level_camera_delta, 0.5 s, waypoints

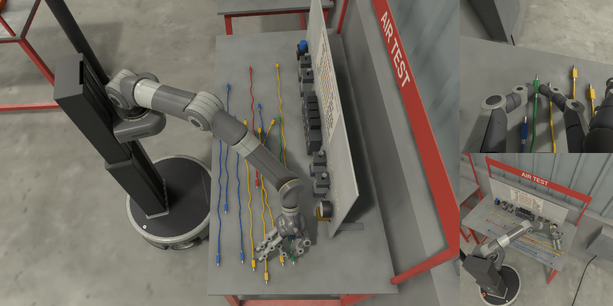R 126 1313 305, 4 76 -65, -99 -6 -12, 6, tips 0 -16 175, 30 126 155, 0 14 177, -30 126 155. Base. Camera 1368, -7 87 49, 100 8 0

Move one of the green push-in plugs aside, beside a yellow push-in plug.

R505523427500491494494t500530484i500500500m500456471r500500500 B500500500
